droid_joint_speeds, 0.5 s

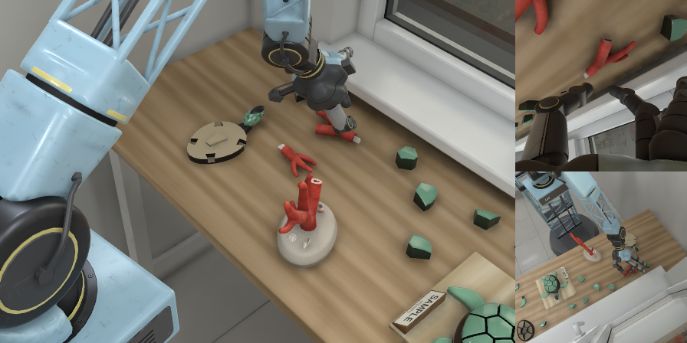R joints 0 51 12 108 63 -25 -102, 817 67 79, 53 -16 -83, 67 68 29, 27, tips 0 -26 176, 30 124 157, 0 24 178, -30 125 157. Torso joints 560. Base. Camera -104 -457 945, 55 45 -71, 64 -77 1

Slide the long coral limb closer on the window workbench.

[-0.01, 0.03, 0.00, -0.02, -0.02, -0.01, 0.02, 0.83, 0.000, 0.000, 0.000, 0.000, 0.000, 0.000, 0.000, 0.000, 0.000, 0.000, 0.000, 0.000, -0.001, 0.000, 0.000, 0.000]
